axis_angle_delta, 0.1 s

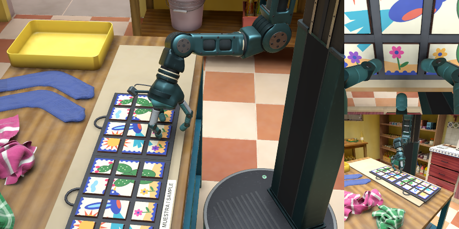R 413 31 45, -2 1 -100, -82 -57 1, 66, tips 0 -41 152, 36 21 153, -36 21 152. Base. Camera 680 946 879, -23 -74 -64, -95 32 -3

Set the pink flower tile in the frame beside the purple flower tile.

position: -0.8 -0.8 2.6; rotation: -0.39 -0.61 -0.69 1.4; gripper: 8.2; thumb: 0.0 -1.0 0.0; index: 0.8 0.5 0.0; middle: -0.8 0.5 0.0
base: 0.0 0.0 0.0
